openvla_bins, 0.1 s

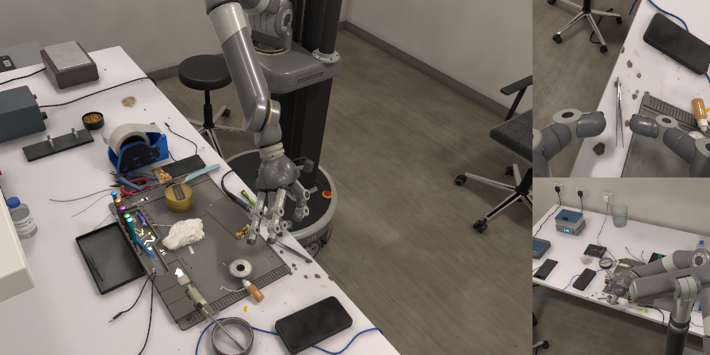R 66 116 1111, 28 95 14, -59 29 -75, 23, tips 0 -28 158, 30 125 157, 0 19 160, -30 125 157. Camera 905, 5 -74 -67

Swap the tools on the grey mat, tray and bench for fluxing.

126 132 128 130 123 125 31 128 128 128 128 128 128 128 128 128 128 128 128
